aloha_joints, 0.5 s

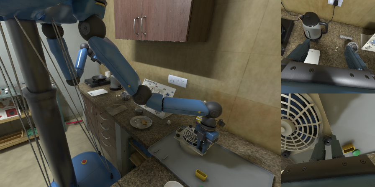R joints 65 33 58 0 -92 135, 309 -712 824, 0 0 -100, -34 -94 0, 20. L joints 28 10 134 27 -104 158, 513 338 1087, 70 -12 -71, -16 -99 0, 94. Torso joints 696. Base. Camera -283 -775 1326, 73 57 -39, 63 -78 3
[0.494, 0.171, 2.345, 0.465, -1.818, 2.765, 1.00, 1.138, 0.578, 1.020, -0.002, -1.601, 2.355, 0.22, 0.696, 0.000, 0.000, 0.000]

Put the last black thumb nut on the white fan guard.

[0.494, 0.171, 2.345, 0.465, -1.817, 2.765, 1.00, 1.138, 0.579, 1.017, 0.000, -1.599, 2.966, 0.18, 0.696, 0.000, 0.000, 0.000]
